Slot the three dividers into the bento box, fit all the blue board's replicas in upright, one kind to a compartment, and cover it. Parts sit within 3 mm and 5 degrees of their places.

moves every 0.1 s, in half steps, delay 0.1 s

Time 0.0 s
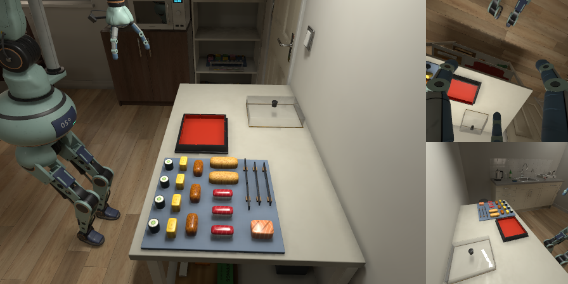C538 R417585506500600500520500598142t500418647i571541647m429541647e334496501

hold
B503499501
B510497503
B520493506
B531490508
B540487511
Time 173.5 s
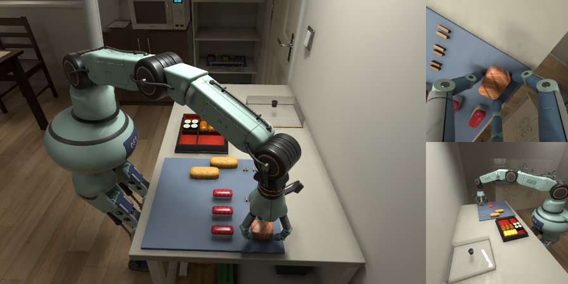C538 R532651351500600500496500400062t500461646i534519647m466520647e467569406

hold
Rt500505500i495497500m504497500
hold
Rt500505500m504497500
Rt500501500
Rt500505499i493496498m507497498
Rt500507498i491495497m509495497
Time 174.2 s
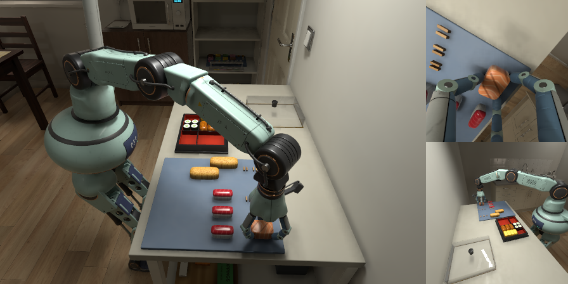C538 R532651351500600500496500400053t500466647i530517647m470517647e467569406

hold
Rt500508498i493495498m507495498
hold
Rm506495498
hold
R500492500
R500478500
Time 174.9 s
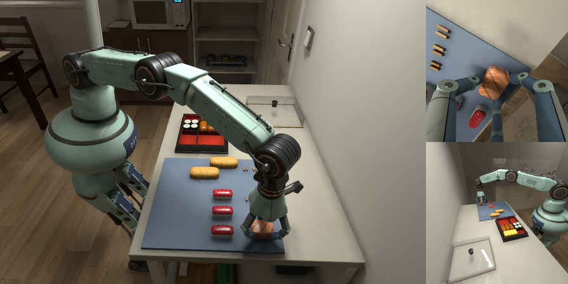C538 R532651351500600500496500400049t500467646i527516646m472517646e467569406

R498466501
R499458502
R496460509t500507498i494494498m506494498
R493466521
R487478535
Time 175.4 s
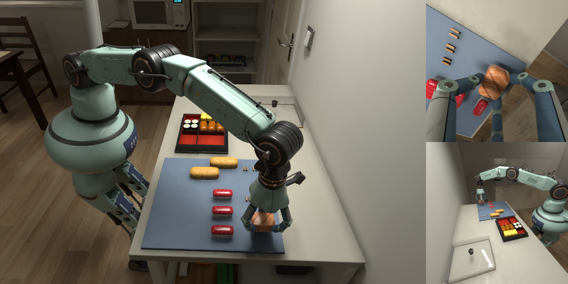C538 R532642352500600500496500400049t500467646i527516646m472516646e466563407

R482490546
R474496559
R470500572m505493498
R465498586
R460498596
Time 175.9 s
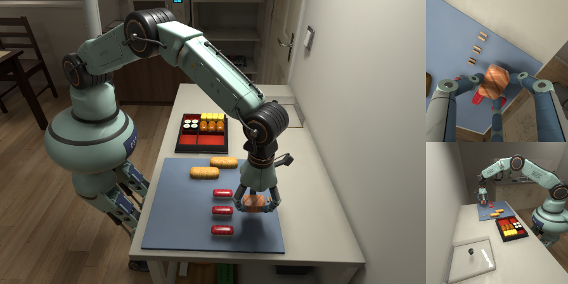C538 R527639366500600500496500400049t500466646i527516646m472516646e463544416

R459500600
R457500601502502501500
R457500601
R457498603
R457498603
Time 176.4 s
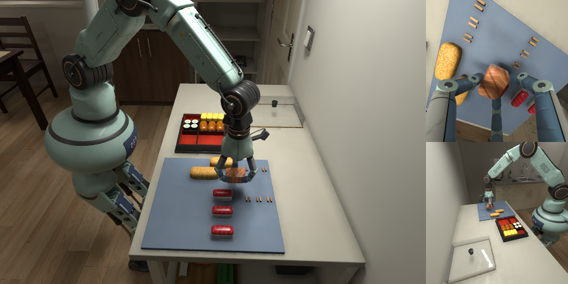C538 R516639392501600500495500400049t500466646i527516646m472515646e457525431

R459500600
R458500598i496494498
R459500600501502502500
R457500603
R457498601
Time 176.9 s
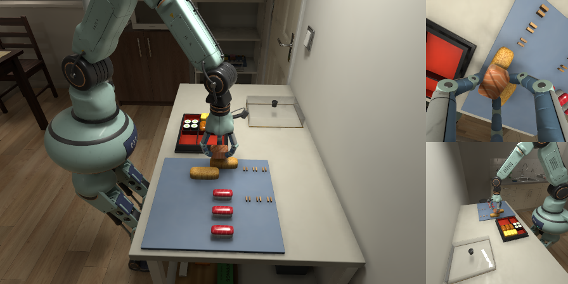C538 R504639420500600499494499400049t500466646i527515646m472515646e449514445

R457498601
R459500600
R459500602502502499500
R459500600m504494499
R459498600
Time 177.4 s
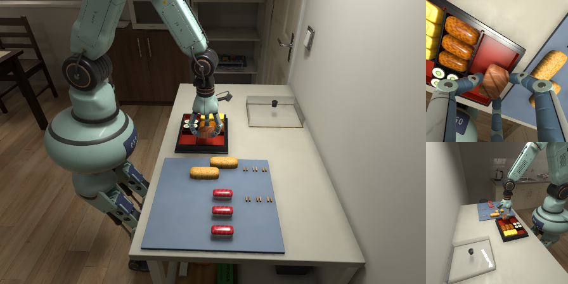C538 R493639448500600499494499400049t500466646i527515646m472515646e442507457

R460498598
R461500593
R468500579
R473500569
R476500556
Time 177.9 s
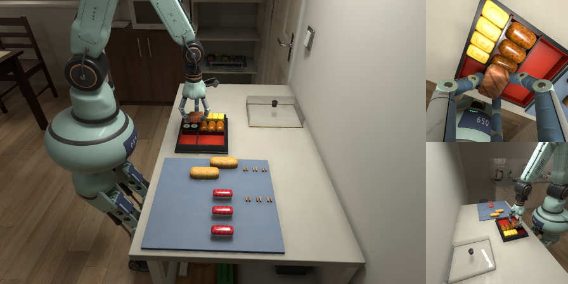C538 R483639473501600500493500400049t500466646i527515646m472515646e436503466

R483502544
R489506530
R494508516
hold
R498500501
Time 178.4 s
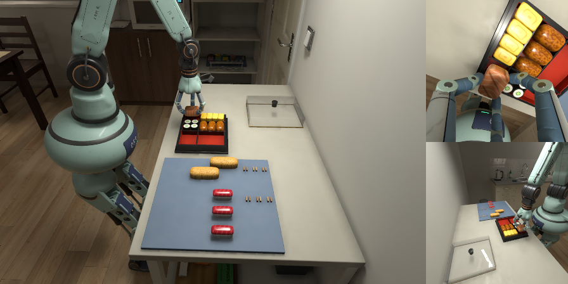C538 R479640484500600500493500400049t500466646i527515646m472515646e435503470

hold
R500500500
hold
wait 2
R499504498500502500500
R501508498
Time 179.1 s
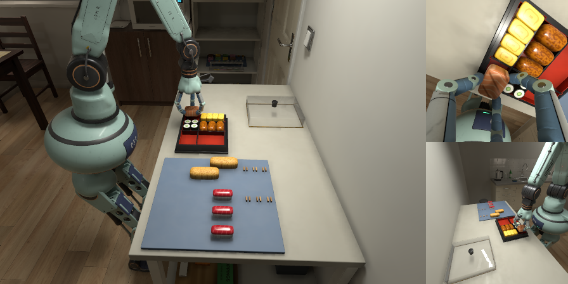C538 R478640484500600500493500400049t500466646i527515646m472515646e435503470

R502514499
R500516500
R500516500i497495499
R500512500
R500510500
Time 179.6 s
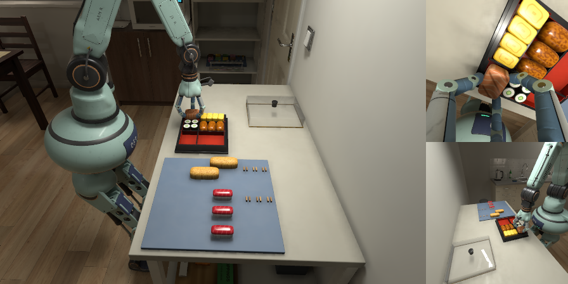C538 R478644484500600500492500400049t500466646i528515646m472515646e438505471

R500508500
R500506500
R501504502
hold
R500502500
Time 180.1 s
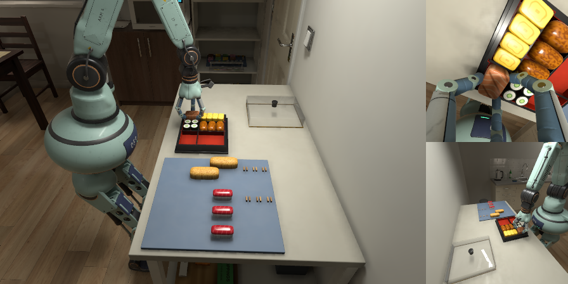C538 R479646484500600500492500400049t500466646i528515646m472515646e440506472

hold
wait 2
Rt500504499i498497499m502497499
Rt500501500i499500500m501500500
Rt500498500i502501500m498501500
Rt500496500i504502500m496502500
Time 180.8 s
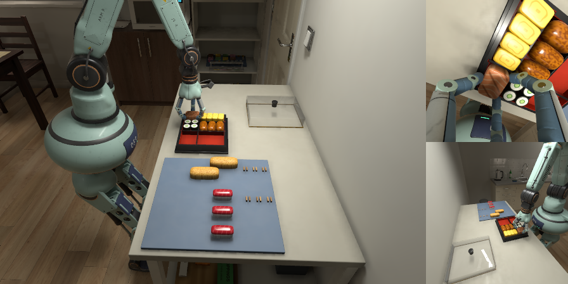C538 R479646484500600500492500400051t500465647i528516646m472516647e441506472

Rt500496500i505502500m495502500
Ri505503500m496503500
Rt500499500m497502500
hold
Rm499501500
Rm500501500
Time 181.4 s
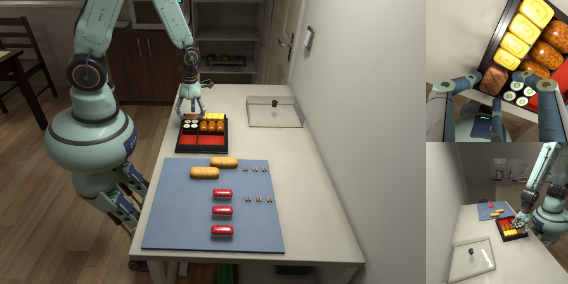C538 R479646484500600500492500400062t500461647i534519646m466519647e441506472

hold
hold
R500490500
R500482500
R500484500
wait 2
